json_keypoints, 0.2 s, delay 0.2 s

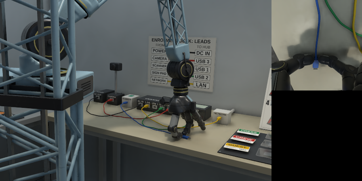R 366 -428 4, 0 -7 -100, 87 -49 4, 8, tips 0 -18 158, 30 125 157, 0 13 161, -30 121 160. Camera -802 -481 419, 96 21 -19, 21 -98 2
{"arm": {"points": [365.7, -419.5, 124.0, 353.5, -421.5, 3.8, 378.0, -435.3, 4.8], "thumb": [0.0, -18.4, 157.8], "index": [30.3, 124.7, 157.0], "middle": [0.0, 13.0, 160.9], "ring": [-30.3, 121.2, 159.8]}}

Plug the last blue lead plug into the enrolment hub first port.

{"arm": {"points": [366.7, -419.5, 155.8, 357.4, -422.5, 35.8, 374.9, -432.1, 36.3], "thumb": [0.0, 0.9, 146.4], "index": [30.3, 125.1, 156.7], "middle": [0.0, -17.5, 139.2], "ring": [-30.3, 122.0, 159.5]}}
